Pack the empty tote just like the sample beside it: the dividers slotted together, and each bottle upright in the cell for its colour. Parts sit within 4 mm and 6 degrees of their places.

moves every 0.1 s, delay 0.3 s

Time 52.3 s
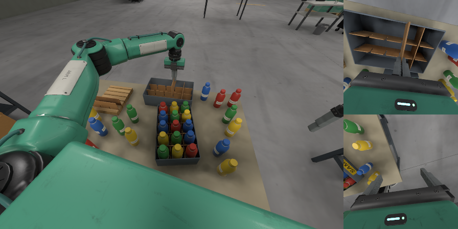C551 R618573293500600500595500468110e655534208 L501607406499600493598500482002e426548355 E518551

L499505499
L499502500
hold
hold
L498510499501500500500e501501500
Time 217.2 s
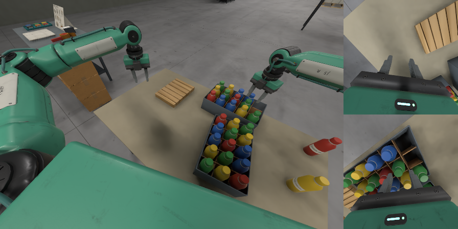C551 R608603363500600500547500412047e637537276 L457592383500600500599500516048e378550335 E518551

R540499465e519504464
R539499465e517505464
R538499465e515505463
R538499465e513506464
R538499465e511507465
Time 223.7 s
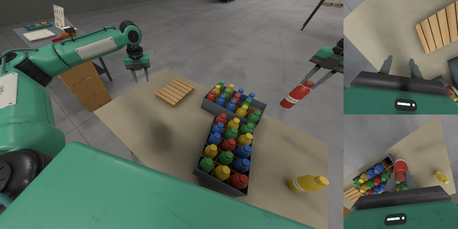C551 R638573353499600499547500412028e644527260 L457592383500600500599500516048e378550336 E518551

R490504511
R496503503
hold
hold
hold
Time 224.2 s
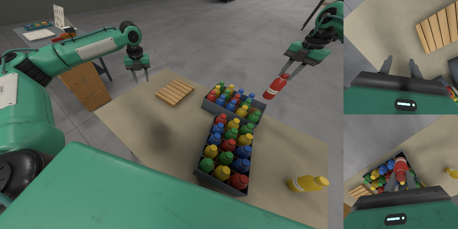C551 R626574368500600500547500412028e635527274 L457592383500600500599500516048e378550335 E518551

hold
hold
hold
R501498498
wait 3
R499512497
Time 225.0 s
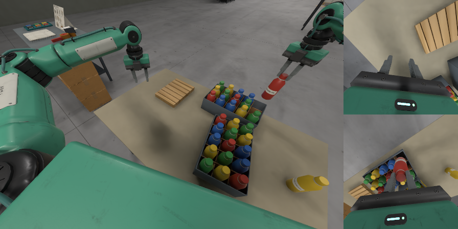C551 R626575368500600500547500412028e635527274 L457592383500600500599500516048e378550335 E518551

R499527497
R501538497
R501542498
R499545499e501519505
R499545499e500518505
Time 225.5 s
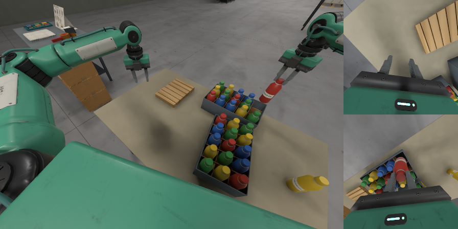C551 R626583367500600500547500412028e636530274 L457592383500600500599500516048e378550335 E518551

R499539498e500519506
R500532498e499515506
R500521498
R500512499
R500504499
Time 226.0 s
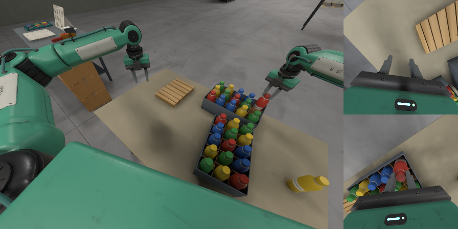C551 R626606367500600500547500412028e638539274 L457592383500600500599500516048e378550335 E518551

hold
hold
R500501499
R499504500500500500520
R499503500
hold
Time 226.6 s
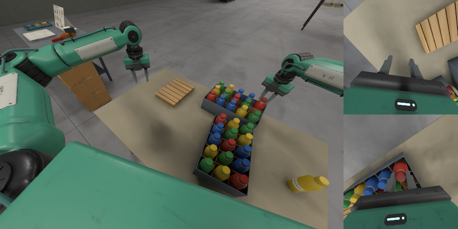C551 R626612367500600500547500412028e638542275 L457592383500600500599500516048e378550335 E518551

hold
R500497499
R500487499
R500477496
R500471482
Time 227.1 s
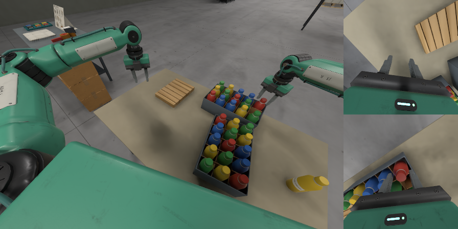C551 R626613368500600500547500412048e638543275 L457592383500600500599500516048e378550335 E518551

R501473466
R502482453
R502493446
R502499444e521500454
R501500444e518500454
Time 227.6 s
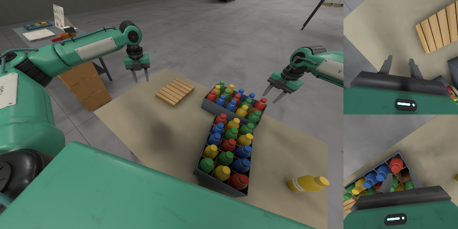C551 R626602361501600500547500412048e642538268 L457592383500600500599500516048e378550335 E518551

R501499444e516503452
R501499444499500501500e514507451
R501500443e511509451
R501499444e508509451
R501499444
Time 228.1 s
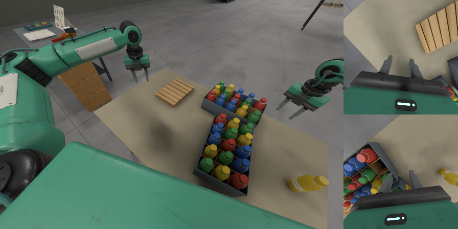C551 R627601332501600501547500412048e653538242 L457592383500600500599500516048e378550336 E518551

R501500443
R501500443
R501500444
R501500444
R501501446
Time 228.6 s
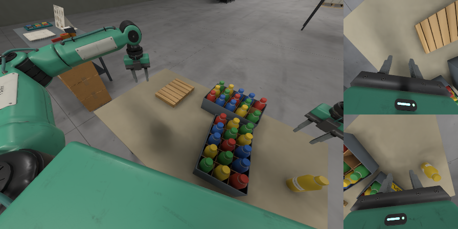C551 R628600303500600501547500412048e657544213 L457592383500600500599500516048e378550336 E518551

R501502452
R501504460
R500506472
R500506484
R500503493
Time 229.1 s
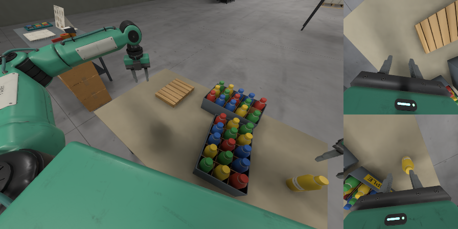C551 R629601275500600501547501412048e652557185 L457592384500600500599500516048e378550336 E518551

R499501497
hold
hold
hold
R500506504
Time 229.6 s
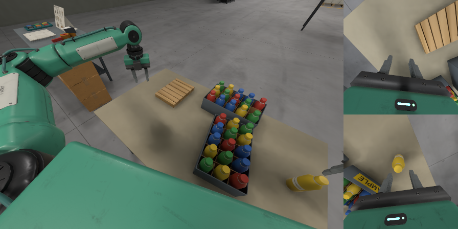C551 R629604267500600500547500412048e648560176 L457592384500600500599500516048e378550336 E518551

R501513508
R501518506e502502507
R500520502e501504503
R499516500
R499510498
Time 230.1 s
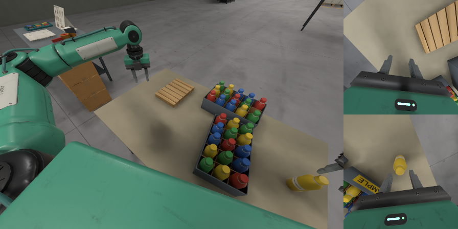C551 R629608269500600499547500412048e649559178 L457592384500600500599500516048e378550336 E518551

R499504499501500500500
hold
hold
R499499499500500500460
R499499500500500500460
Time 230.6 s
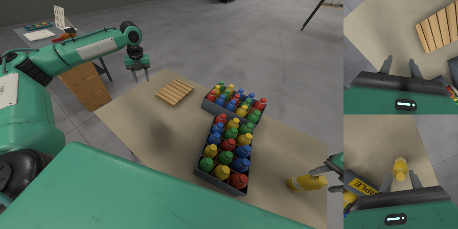C551 R629614269500600500547500412048e649561178 L457592384500600500599500516048e378550336 E518551

R500499500500500500460
R500499499500500500472
hold
hold
R499488499
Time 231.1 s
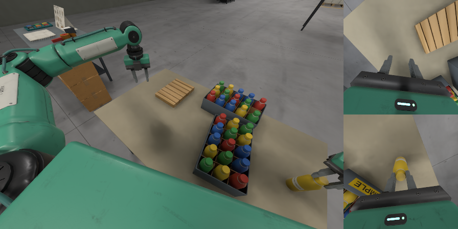C551 R630614269500600500547500412028e649561178 L457592384500600500599500516048e378550336 E518551

R499474501
R499460506
R498452512
R497451521
R495455529
R494461536500500499500
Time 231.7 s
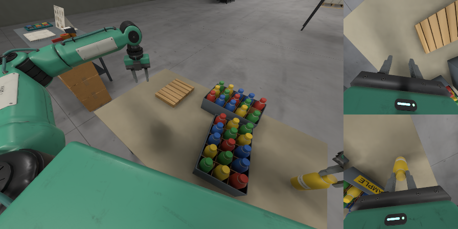C551 R629605270499600500547500412028e650560180 L457592384500600500599500516048e378550336 E518551

R493467542
R492474547
R492479549e502470551
R492483550e498472552
R492486551e495475552
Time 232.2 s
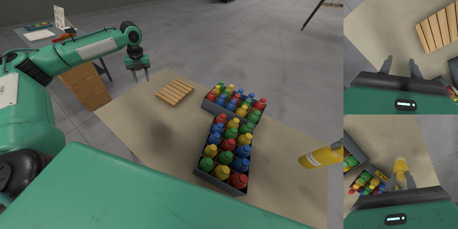C551 R627582287500600499547500412028e656547200 L457592384500600500599500516048e378550336 E518551

R491491552e493479550
R491493552e490482551
R492495552e487485551
R492496553e484488551
R492498552e482491550
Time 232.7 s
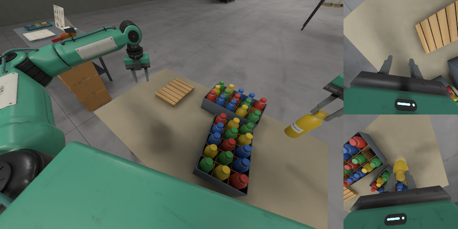C551 R623574315500600499547500412028e655533228 L457592383500600500599500516048e378550336 E518551

R492500551e480493549
R494501545
R495502537
R497503525
R498504514
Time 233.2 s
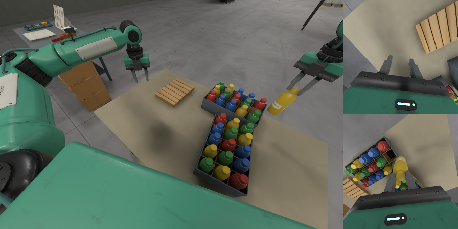C551 R618573343500600499547500412028e646526254 L457592383500600500599500516048e378550336 E518551

R500502505
hold
hold
hold
R500499499
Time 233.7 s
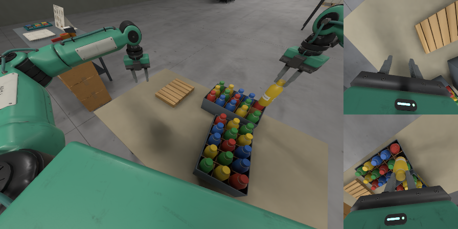C551 R616575356500600500547500412028e640527265 L457592383500600500599500516048e378550335 E518551

hold
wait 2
R500512498
R499526497
R499538497500501500500
R499542498e502516504
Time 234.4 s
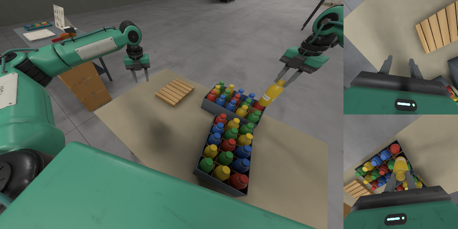C551 R616575356500600500547500412028e640527266 L457592383500600500599500516048e378550335 E518551

R500545499e501516505
R499544499
R499540498
R500532498
R500521498
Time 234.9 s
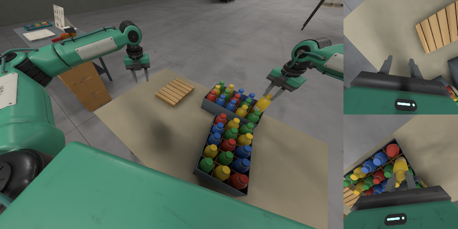C551 R616598356500600500547500411028e642534266 L457592383500600500599500516048e378550335 E518551

R500512499
hold
hold
hold
hold
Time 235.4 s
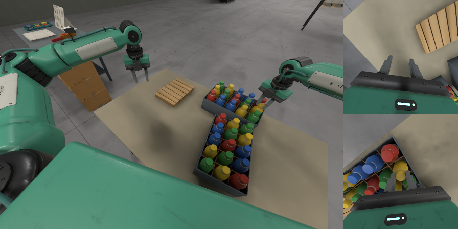C551 R616611356500600500547500411028e643541267 L457592383500600500599500516048e378550335 E518551

R500501499
R500504499500500500520
hold
R499500499
hold
R500498499
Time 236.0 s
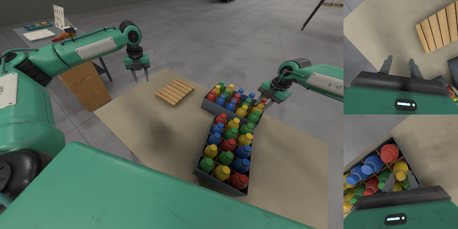C551 R616613356500600500547500411046e643542267 L457592383500600500599500516048e378550335 E518551

R500489499
R500478499
R500465500
R502456503500500500522e495481502
R505457512
R508466521
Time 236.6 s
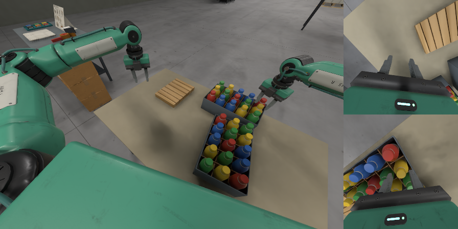C551 R616608356500600500547500411048e643540267 L457592383500600500599500516048e378550335 E518551

R510483527
R510497527
R508504520
R505504511
R502502503
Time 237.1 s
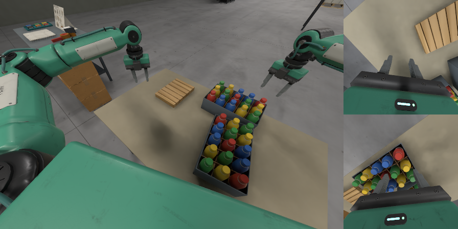C551 R619590365500600500547500411070e638533272 L457592383500600500599500516048e378550336 E518551

R500500500
hold
L500499499
hold
hold
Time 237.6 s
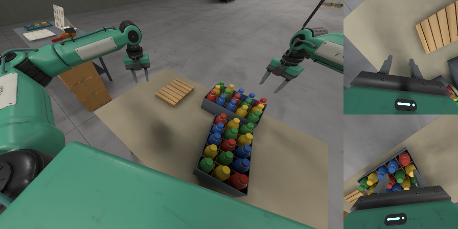C551 R621592371500600500547500412070e635535278 L457592383500600500599500516048e378550335 E518551

hold
hold
hold
hold
hold
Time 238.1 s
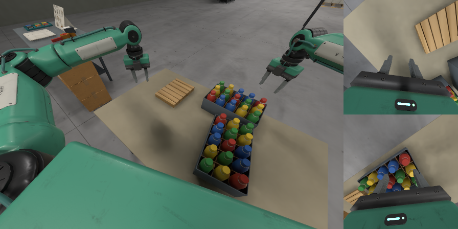C551 R621592371500600500547500412070e635535278 L457592383500600500599500516048e378550335 E518551

hold
hold
hold
hold
hold
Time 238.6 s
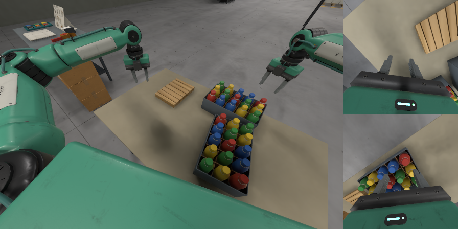C551 R621592371500600500547500411070e635535278 L457592383500600500599500516048e378550335 E518551

done
